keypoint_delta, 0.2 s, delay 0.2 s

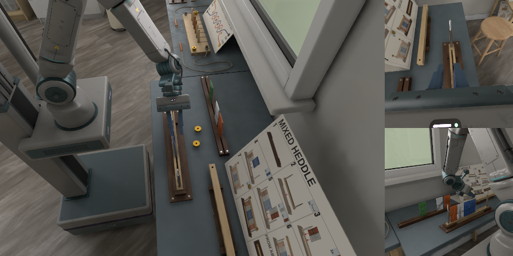R -61 639 478, 10 66 -75, -99 0 -13, 22. Camera 790, -1 79 61, 100 1 0

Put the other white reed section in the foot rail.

R569496566500500500500500500
